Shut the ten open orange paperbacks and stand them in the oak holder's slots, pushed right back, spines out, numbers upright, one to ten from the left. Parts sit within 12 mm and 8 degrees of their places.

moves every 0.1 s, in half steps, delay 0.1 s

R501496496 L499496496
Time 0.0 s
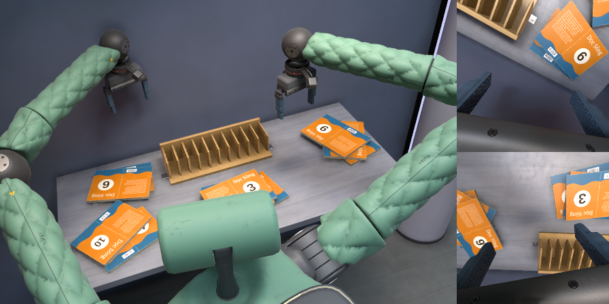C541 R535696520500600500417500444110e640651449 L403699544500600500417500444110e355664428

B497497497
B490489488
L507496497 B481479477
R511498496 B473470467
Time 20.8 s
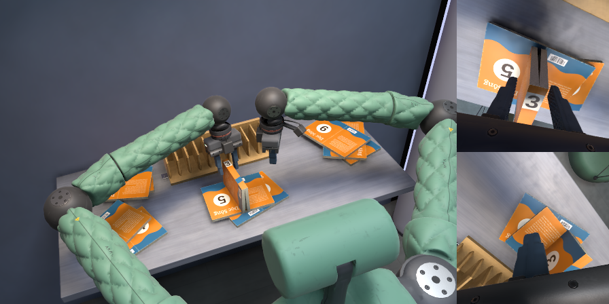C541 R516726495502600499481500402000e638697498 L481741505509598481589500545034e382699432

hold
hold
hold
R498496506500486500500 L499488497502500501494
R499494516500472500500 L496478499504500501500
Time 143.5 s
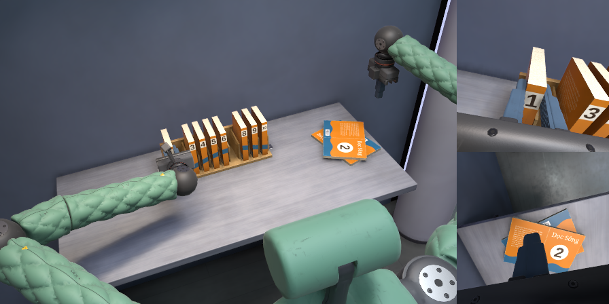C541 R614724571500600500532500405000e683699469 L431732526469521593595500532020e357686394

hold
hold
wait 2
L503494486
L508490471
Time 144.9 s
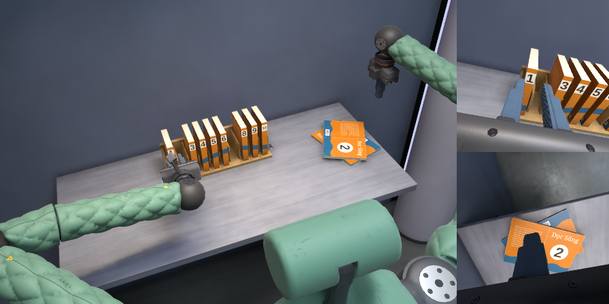C541 R614724571500600500532500405000e683699469 L439722502469521593595500532024e353680384

hold
hold
hold
B500494500
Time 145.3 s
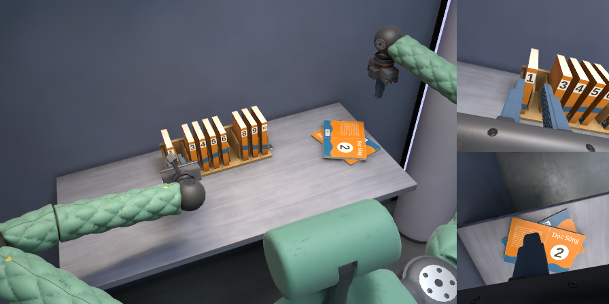C541 R614724571500600500532500405000e683699469 L439722501469521593595500532024e353680384

B499484500
B499474501
B499464501
B498456500
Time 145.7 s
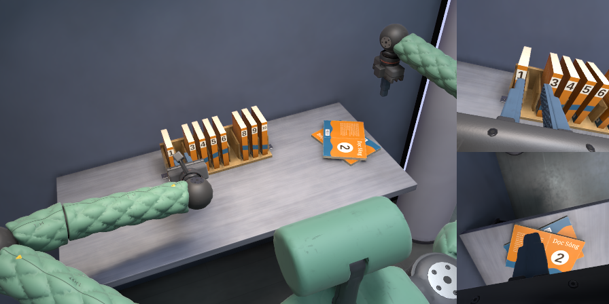C541 R621723573501600500532500405000e689699471 L446722503469521593595500532024e359680386

B498451500
B498447501
B498444501
B498446501
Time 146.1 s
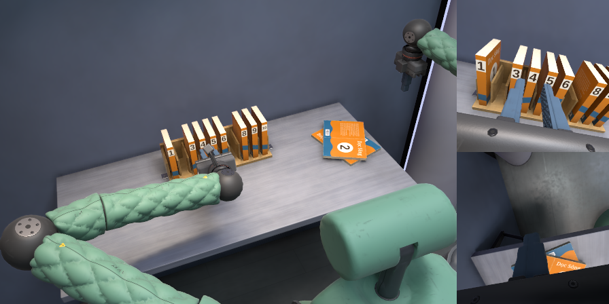C541 R642724580500600500532500405000e709699477 L467721509468521593595500532024e379680391

B498449500
B498454500
B499462500
B499472500
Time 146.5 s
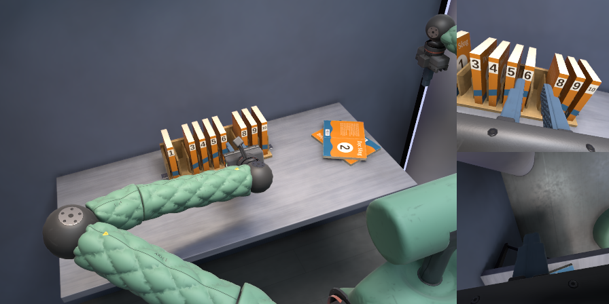C541 R662724586500600500532500405000e729699484 L487721515468521593595500532024e399680397

B499483500
hold
hold
hold
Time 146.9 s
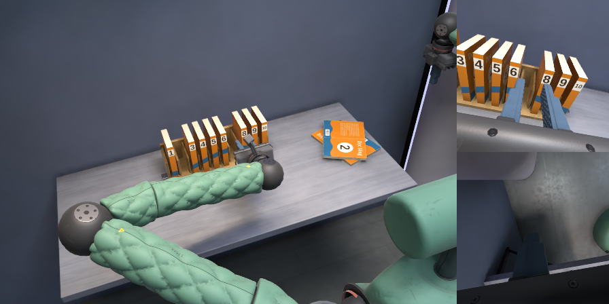C541 R667724587500600500532500405000e736699486 L493721517468521592595500533024e407681398

hold
hold
hold
hold
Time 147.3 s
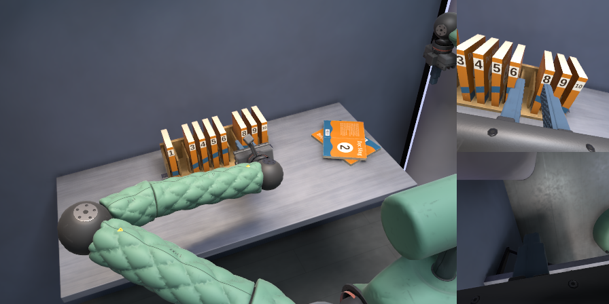C541 R667724587500600500532500405000e737699486 L493722517468521593595500532024e407680399

hold
R481502489500504500500 L513504511491492497476
R463510479501510498500 L533512528482484492500
R443522470501516498500 L556522547471472486500e567488625
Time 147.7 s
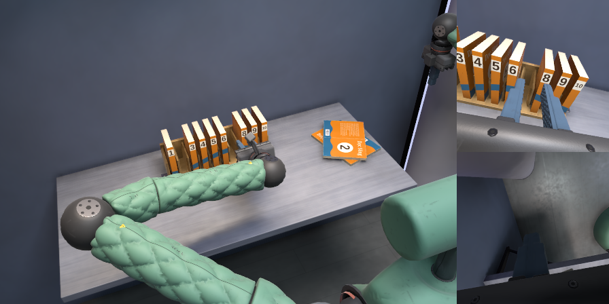C541 R664725586500600500530500405000e736700486 L495722519465526590593500536024e408679402

R423528461501520498500 L571530558460464480500
R406530453501522498500 L585534566456460474500
R398532446501524498500e469500527 L593534566456456468500
R389534440501528498500 L603536570456452463500
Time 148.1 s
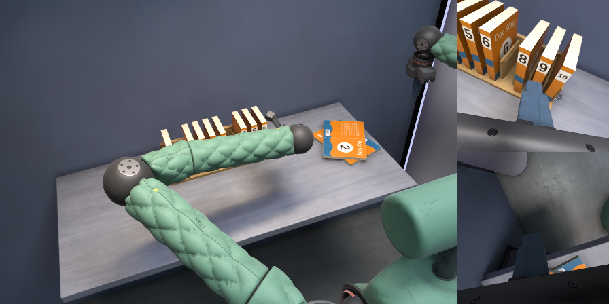C541 R647732578502600500516500401000e734701489 L510730532451555567580499560000e426676430

R388536440501528498500 L607536571458452458500
R384540438499528497500 L614538575460450450500e624562619
R391536443499528497500 L615538578465450448500e619572603
R405530450501524498500 L617534579472452446500e615578589
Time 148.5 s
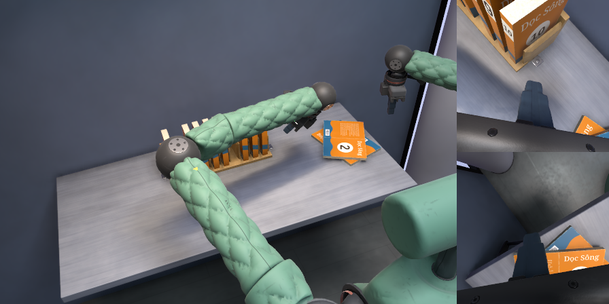C541 R623741566505600500495500400000e726701495 L534738549457586527553500585000e452684457

R431522461501518498500 L617532579479452444500
R459510477500510500500 L601524569485458450500
R481500487 L575518552490468463500
R496496494 L545508530497482478500
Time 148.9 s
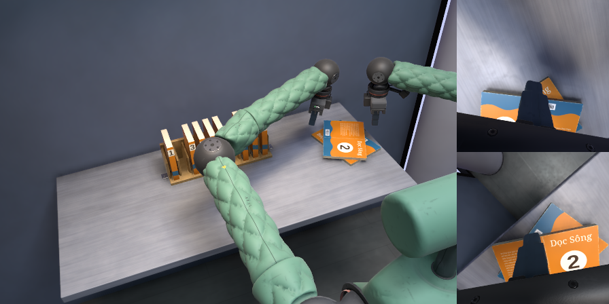C541 R611746559506600500483501401000e719702500 L558745565488599502522501597000e474699473

L515502512501492490500
hold
hold
hold
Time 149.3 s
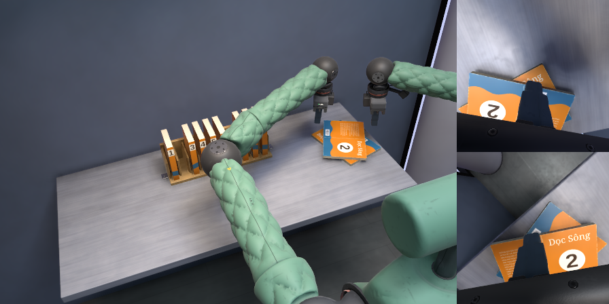C541 R611745559505600500483500401000e719702501 L561746568495600500516500599000e478704475

hold
hold
R501498498 L501496498
hold
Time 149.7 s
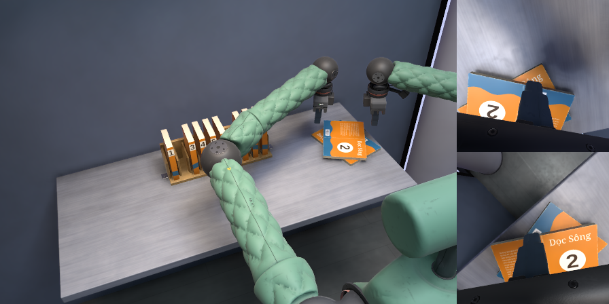C541 R611746559505600499483500401000e719702500 L561746568495600501517500599000e478704475

R501496498
hold
hold
R494514498 L503514497
R489532501500502500500 L508532496e516520508
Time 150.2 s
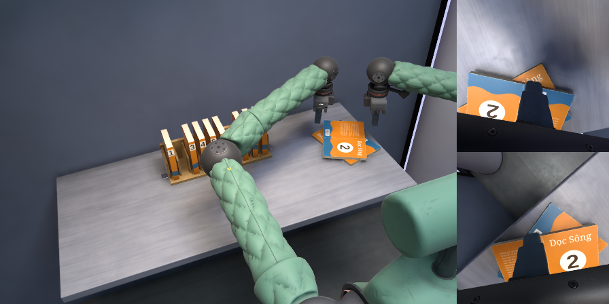C541 R611746559505600500483500401000e719702500 L562746568495600501517500599000e478704475

R489548501e485520512 L510548497
R491554501e488520511 L507552498501500498500
R494548498500500500500e491518507 L506550496
R497542497 L501542496
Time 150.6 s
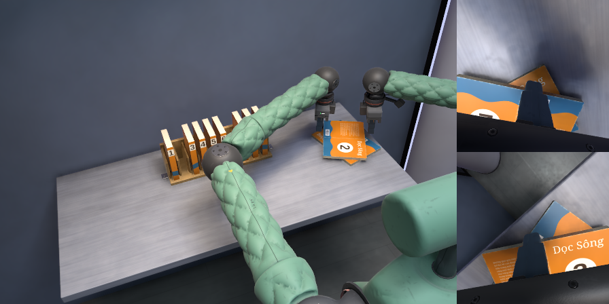C541 R609757560505600499483500402000e718705501 L563757568495600501517500599000e479708476

R499528497 L501530496
R496516499 L501514496
R492506499 L506506496
R487500500 L510500495
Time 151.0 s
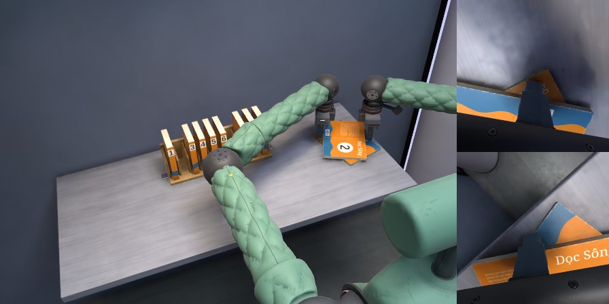C541 R609763560505600499483500402000e718707502 L564763567495600501517500599000e478712476

R487496500 L510496497
R492494499 L506494496
R492486497 L506486496
R492474497 L506474496
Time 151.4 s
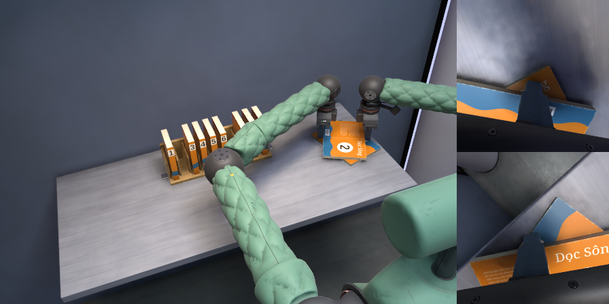C541 R607763560506600499482500402000e716708503 L565763567495600501516500599000e479713476

R492458497 L506458496
R492444497 L506444496
R493434495 L506436496e521472507
R493432495 L506434496
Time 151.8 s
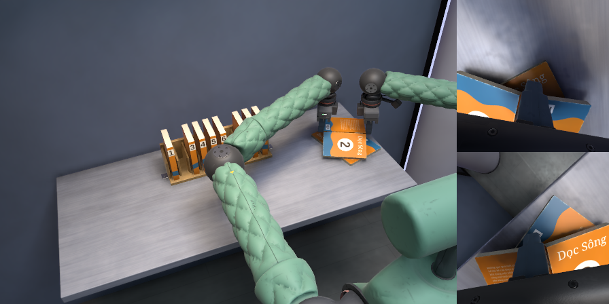C541 R607756560506600499482500402000e716705503 L565756567494600501516500599000e480709476

R494438498e487480506 L506438496
R494446498e487482506 L505448498
R494460498 L505462498
R496472499 L506474496
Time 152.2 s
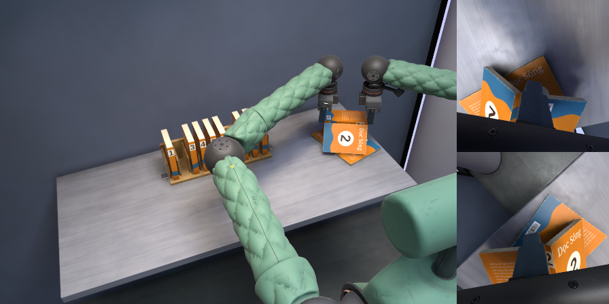C541 R607744560506600499483500402000e716700503 L565743567494600501517500599000e480702476

L506484496
R494492498
hold
hold
R504496495 L494496498
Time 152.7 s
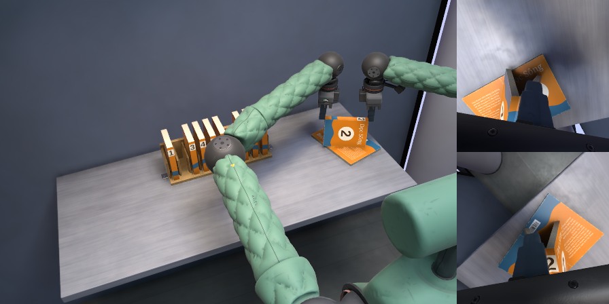C541 R607741560506600499482500402000e715699503 L565741567495600501517500599000e481701476

R511496493499500502540 L487494500
R509496486500500500540 L485476499
R500496481500500500540 L492456497
R497496478500500500540 L494448498
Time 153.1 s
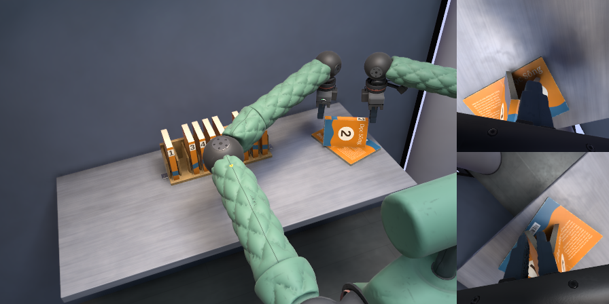C541 R609741559506600499483500402023e717700502 L564740568495600501517500599000e480700475

R496496480500500500538 L494454498
L497474497
R498496495 L499490497
hold
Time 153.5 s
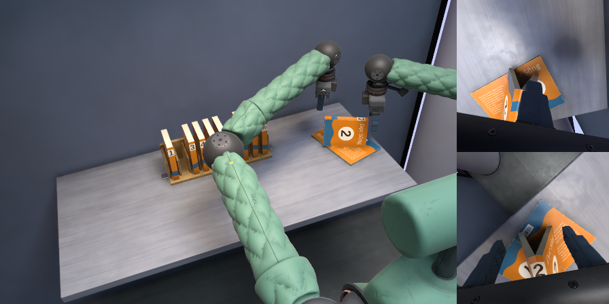C541 R609741556505600499483500402080e718700501 L563731568495600501517500599000e480696475

hold
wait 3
R499496496 L499496496
hold
hold
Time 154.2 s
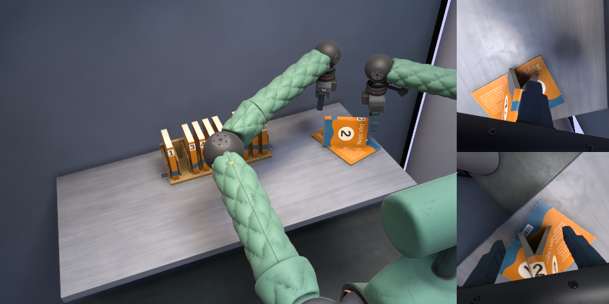C541 R608741556505600499483500402080e718700501 L563731568495600501517500599000e480696475

hold
R478502503504500514500 L477496486
R457508508507500530500 L451494470500496500500e459508484
R448510509507498534500 L420492451500492500500e428504469
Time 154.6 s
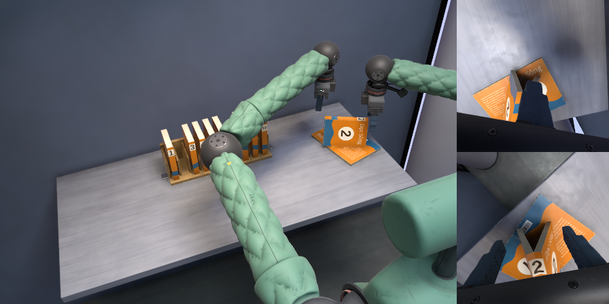C541 R605742557498600500483500402080e718701501 L560731566495600501516500599000e479696474

R452508509506498532460 L401492438501492498500e409510458
R469504504505500523460 L386492431501492498500e399516448
R487498500503500510460 L392492433498490499500e407516444
R498498499501500503460 L413492445498492499500e431510455
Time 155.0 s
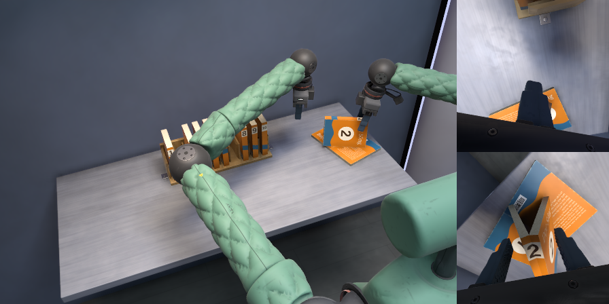C541 R598744558479598504483500401048e721705500 L539730553496600501510499599000e458697464

R500496500500500500475 L441494463498494499500
R503498499 L471496479
L488496492
R501498498501500498494
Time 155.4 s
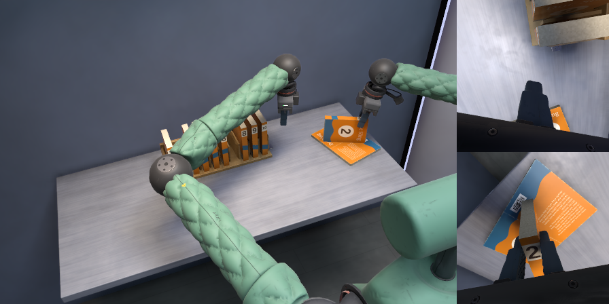C541 R598744558479598504483500401020e721706499 L528730547496600500506500600000e446697456

R501498498
L499498497
hold
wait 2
R499488497 L480496485
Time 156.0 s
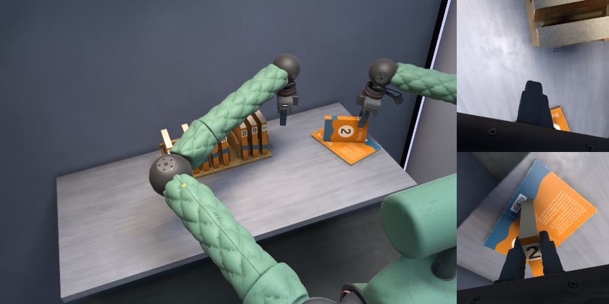C541 R598744558479598504484500401020e721706500 L528730547496600500506500600000e445698455

R495476496 L457494472500496500500
R477462488500490500500e476484515 L421492458501492498500
R455454476499478502500 L392492445501490498500
R425460459502464501500 L376492442501490498500e423512424
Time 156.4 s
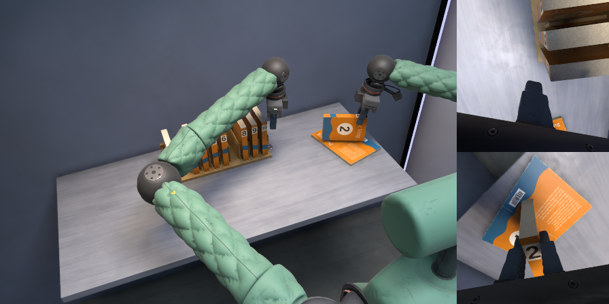C541 R595739557480598502489500401020e719704501 L516729540496600500503500600000e438698449

R403470449502452501500 L372492447500490500500e431506425
R387478442499444502500 L369490450500490500500e434510422
R384480443499442502500 L369492450498490499500e437514419
R383480440500440500500 L369492450499490497500e445512422
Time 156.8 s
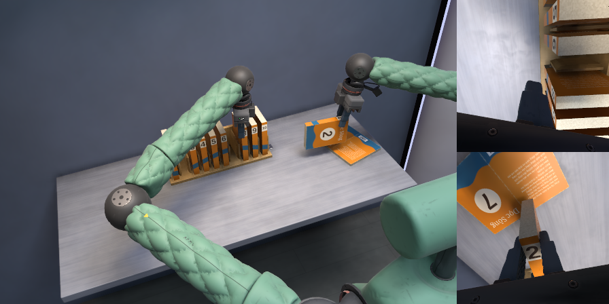C541 R574734547480598495525500403020e706700508 L489728530497600500495499600000e421700431

R385478441500440500500 L370490449501488498500
R383480440503440499500 L368490448500488500500
R387480442506444496500e373488536 L371492451500490500500e462512427
R390480445515442488500e361470528 L373492452500490500500e464506426
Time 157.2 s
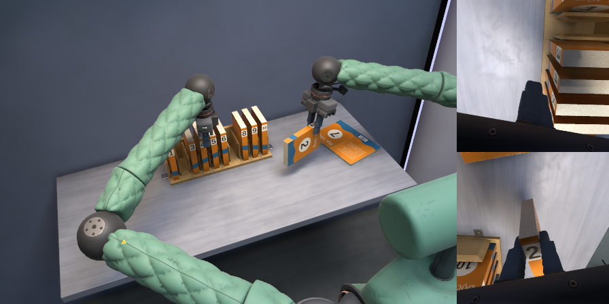C541 R549730534486598488565500424020e682699518 L460727519498600500487500599000e408702411

R392480450526442481500e351458520 L373490450500490500500
R393480454537442479500e349448509 L373490450500490500500
R392478456548442478500e349438496 L373490452500488500500
R390478458555442481500e357436486 L373490452500488500500
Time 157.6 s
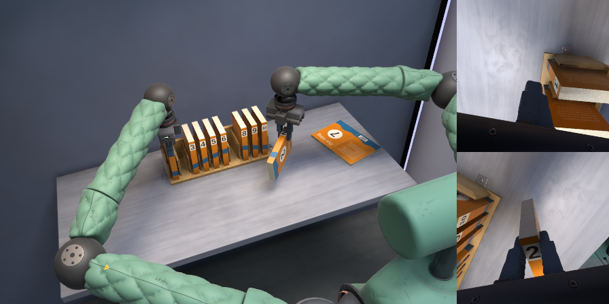C541 R525727524502600507591501459020e653688522 L432726509499600500479500598000e400702393

R387476459560442487500e368440478 L375490452500490500500
R385474460560442493500e383444472 L378490454500490500500
R379478458562442498500 L382490455500490500500
R379482458561448506500 L413490465500492500500
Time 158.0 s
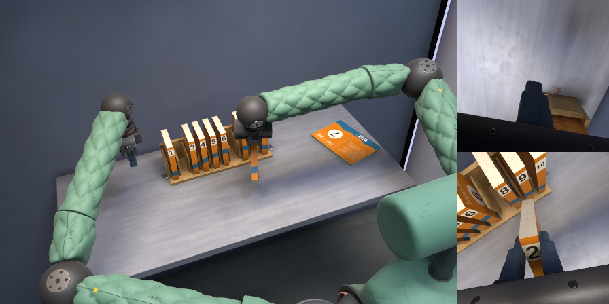C541 R499723515499586550600500501020e626673517 L404724499500600500471500596000e396704378

R379488458559454512500 L444494478
R380492456559468514500 L475496491499498502500
R378496454559482518500e370482448
R384498456557492520500
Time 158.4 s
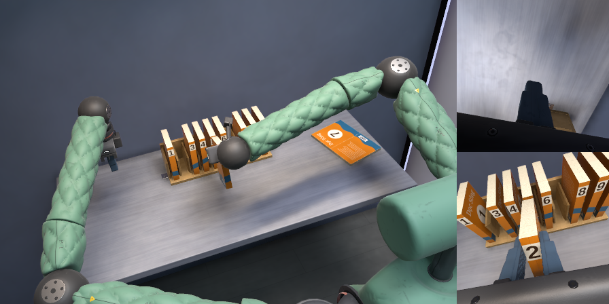C541 R472721506476556579595500530020e604666509 L393724495500600500468500595000e395705373

R394496459553496518500 L503496497
R422494469539498516500
R454494480526500511500
R481496493513500506500
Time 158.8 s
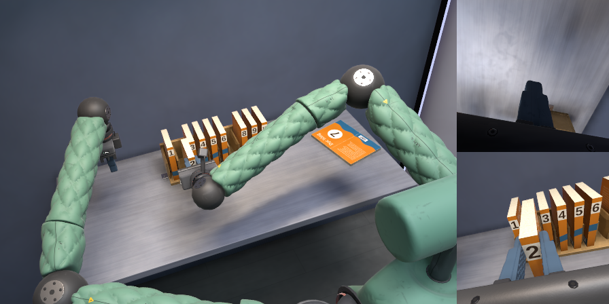C541 R453721499469526591595499532020e579663497 L392724494500600500468500595000e395705373

R496496499
hold
hold
R503496497502500501500
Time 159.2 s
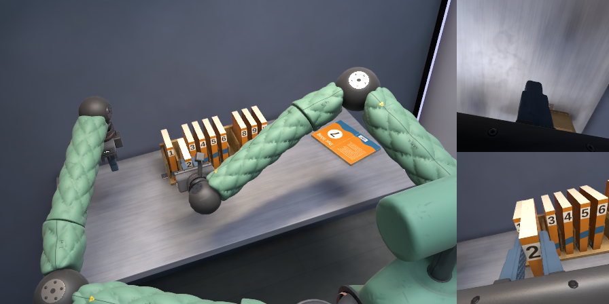C541 R450721498468520593595500532020e575664495 L393724495500600500469500595000e395705374

hold
R503496499 L504496501
L506496502
hold
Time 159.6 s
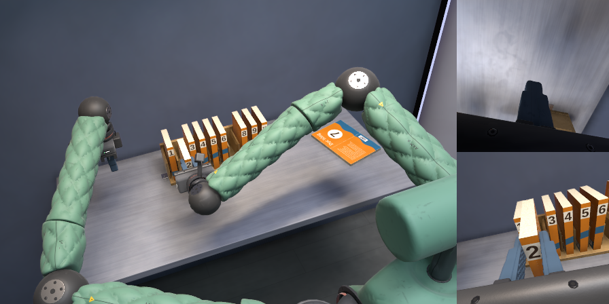C541 R450721498468520593595500532020e575664495 L393724495500600500468500595000e395705374

hold
hold
R502498507
R499500516500500500500
R495506534
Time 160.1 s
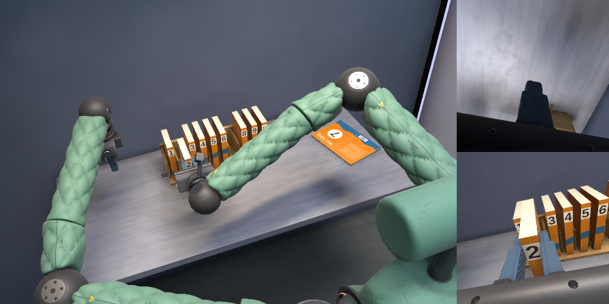C541 R450722499468520593595500532020e575664495 L393724495500600500468500595000e395705374

R489510549498502499500
R485512562
R480512569e491530507
R479514573e489530507
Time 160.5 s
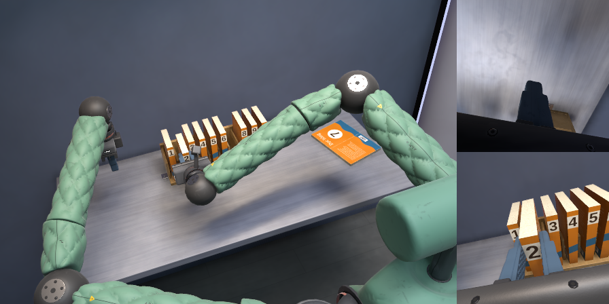C541 R446725510469521593595500531020e576667497 L393724495500600500468500595000e395705374

R478514569e485534506
R483516555
R487518542
R493512525
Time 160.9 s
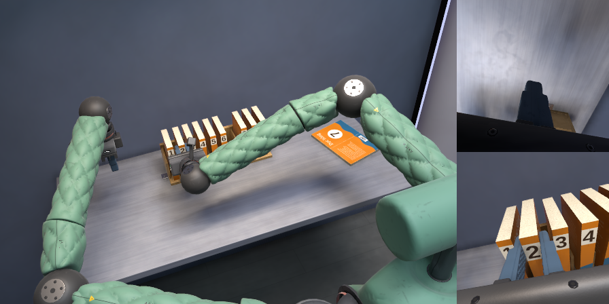C541 R441729524469521593595500531020e575672498 L393724495500600500468500595000e395704374

R497508514
R501504509
R500502506
R501500503
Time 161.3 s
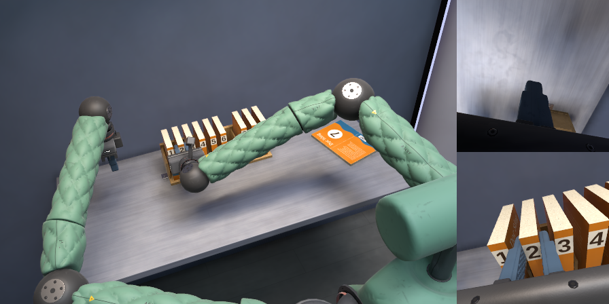C541 R440732528469521593595500532020e574675499 L393724495500600500468500595000e395704374

R502498501500500500510
R503496499500500500504
hold
hold
